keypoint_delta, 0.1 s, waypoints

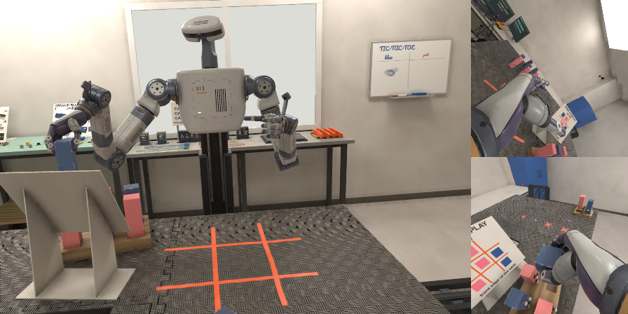R -542 221 1068, 17 78 -60, -96 0 -28, 42, tips 15 17 124, 21 75 126, 4 75 126, -13 75 122, -27 71 109. L 57 172 1136, -88 -16 -45, -45 1 89, 96, tips 15 12 123, 21 -106 124, 4 -106 125, -13 -107 122, -28 -104 102. Base. Camera 534, -1 25 97, 100 5 0

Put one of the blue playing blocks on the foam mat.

R501499500484501496513501504t502533490i499482496m500489497r500496499l500500500 L500500500 B500559579
